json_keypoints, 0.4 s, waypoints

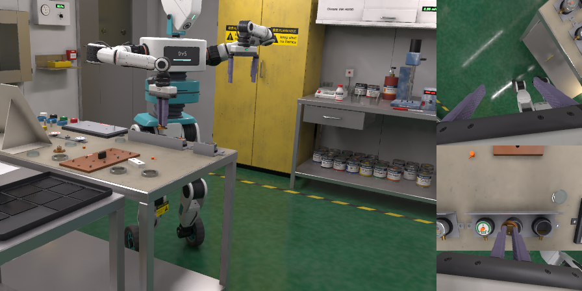R 445 -238 97, 1 0 -100, -93 -36 -1, 15. L 382 219 272, 0 0 -100, 0 -100 0, 128. Base. Camera 2217 -1032 512, -82 51 -25, 51 86 5
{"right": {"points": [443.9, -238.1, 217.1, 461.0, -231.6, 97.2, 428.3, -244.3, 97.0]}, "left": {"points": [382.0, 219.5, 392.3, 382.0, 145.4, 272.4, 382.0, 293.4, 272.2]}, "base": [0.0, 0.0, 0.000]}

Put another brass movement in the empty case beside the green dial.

{"right": {"points": [424.9, -232.0, 190.1, 433.9, -226.9, 70.2, 416.4, -236.7, 70.1]}, "left": {"points": [382.0, 219.3, 392.1, 382.0, 145.3, 272.2, 381.9, 293.3, 272.1]}}
